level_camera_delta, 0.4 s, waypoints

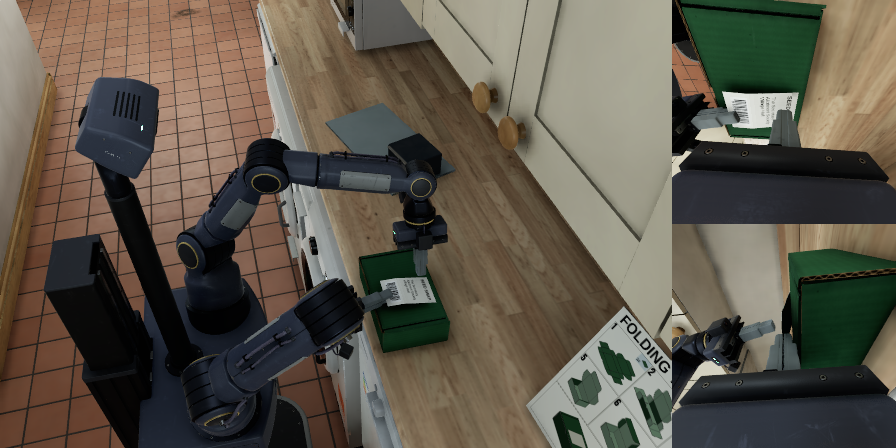R 65 1073 874, 90 0 43, 0 100 0, 0. L 145 1039 921, 5 97 -25, 98 0 18, 0. Base. Camera 1164, -3 69 72, 100 5 0

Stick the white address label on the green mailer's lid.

R499496500500500500499 L499500500500500500501 B500500500
